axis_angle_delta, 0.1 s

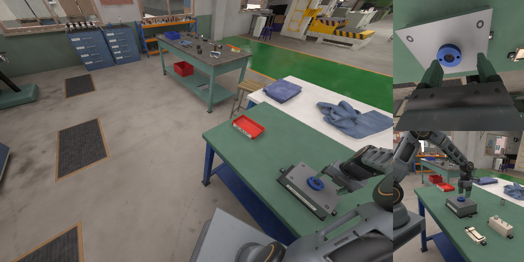R 464 -190 131, 0 0 -100, -46 -89 0, 72. Base. Camera 10 204 684, 60 32 -73, 47 -88 0

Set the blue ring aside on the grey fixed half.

position: 0.5 2.0 -1.5; rotation: 0.89 -0.44 0.09 0.3
base: 0.0 0.0 0.0
